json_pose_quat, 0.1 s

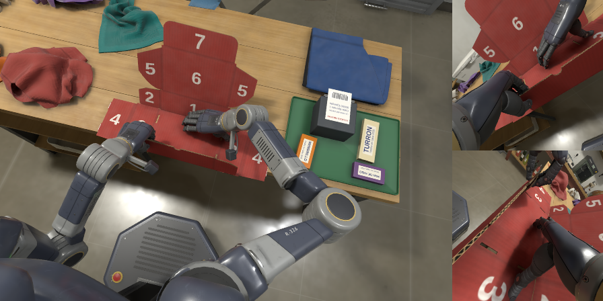R 491 -106 778, 10 2 -100, 0 100 2, 96, tips 19 -35 107, 20 126 109, 3 127 109, -12 128 107, -30 122 87. L 394 55 837, 7 -1 -100, -100 6 -7, 5, tips 12 -40 122, 19 -60 125, 4 -59 123, -12 -58 122, -28 -59 109. Base. Camera 165 -201 1610, 33 3 -95, 23 -97 5
{"right": {"position": [0.491, -0.106, 0.778], "rotation": [0.048, 0.003, 0.999, 0.010], "gripper": 0.096, "thumb": [0.019, -0.035, 0.107], "index": [0.020, 0.126, 0.109], "middle": [0.003, 0.127, 0.109], "ring": [-0.012, 0.128, 0.107], "little": [-0.030, 0.122, 0.087]}, "left": {"position": [0.394, 0.055, 0.837], "rotation": [0.022, -0.686, 0.727, -0.027], "gripper": 0.005, "thumb": [0.012, -0.040, 0.122], "index": [0.019, -0.060, 0.125], "middle": [0.004, -0.059, 0.123], "ring": [-0.012, -0.058, 0.122], "little": [-0.028, -0.059, 0.109]}, "base": [0.000, 0.000, 0.000]}

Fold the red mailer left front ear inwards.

{"right": {"position": [0.491, -0.108, 0.761], "rotation": [0.046, -0.008, 0.999, 0.010], "thumb": [0.016, -0.019, 0.118], "index": [0.020, 0.119, 0.113], "middle": [0.004, 0.123, 0.112], "little": [-0.030, 0.123, 0.086]}, "left": {"position": [0.398, 0.059, 0.835], "rotation": [0.022, -0.680, 0.733, -0.027], "gripper": 0.017, "thumb": [0.013, -0.031, 0.123], "index": [0.019, -0.067, 0.125], "middle": [0.004, -0.066, 0.124], "ring": [-0.012, -0.067, 0.122], "little": [-0.028, -0.066, 0.109]}}
